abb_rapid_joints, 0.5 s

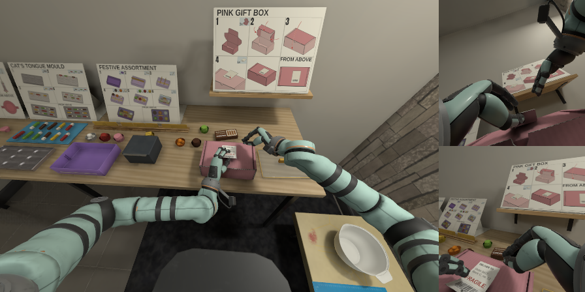R joints 38 45 -37 115 43 -48 90, 533 -66 143, 18 73 -66, 97 -2 24, 0, tips 11 33 103, 18 40 105, 3 41 105. L joints 41 31 -75 108 89 84 -81, 481 -2 111, 82 -45 -35, -48 -21 -85, 18, tips 13 -23 105, 17 -53 105, 3 -54 105. Torso joints 233. Base. Head 4 42. Camera 147 5 558, 65 5 -76, 6 -100 -1
T_ROB_R: MoveAbsJ [38.3,45.1,-36.5,114.5,42.6,-47.7,89.9], vmax, fine, tool0;
T_ROB_R: g_MoveTo 0.0;
T_ROB_R: Set_thumb [10.9,33.3,102.6];
T_ROB_R: Set_index [18.3,39.6,104.6];
T_ROB_R: Set_middle [3.2,40.7,105.0];
T_ROB_L: MoveAbsJ [41.4,31.1,-74.6,108.4,88.8,84.1,-80.8], vmax, fine, tool0;
T_ROB_L: g_MoveTo 18.1;
T_ROB_L: Set_thumb [13.2,-22.7,104.7];
T_ROB_L: Set_index [17.4,-53.2,105.4];
T_ROB_L: Set_middle [3.0,-53.6,105.1];
Set_torso [233.3];
Set_base [0.0,0.0,0.0];
Set_head [3.7,41.7];

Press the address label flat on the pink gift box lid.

T_ROB_R: MoveAbsJ [38.8,40.0,-37.4,113.7,39.1,-51.0,91.7], vmax, fine, tool0;
T_ROB_R: Set_thumb [11.2,34.9,102.0];
T_ROB_R: Set_index [18.9,41.5,104.8];
T_ROB_L: MoveAbsJ [42.1,33.4,-75.4,109.2,89.7,82.3,-78.1], vmax, fine, tool0;
T_ROB_L: g_MoveTo 17.5;
T_ROB_L: Set_thumb [12.1,-23.9,104.7];
T_ROB_L: Set_index [17.4,-53.3,105.4];
T_ROB_L: Set_middle [3.1,-53.2,105.1];
Set_base [0.0,0.1,0.0];
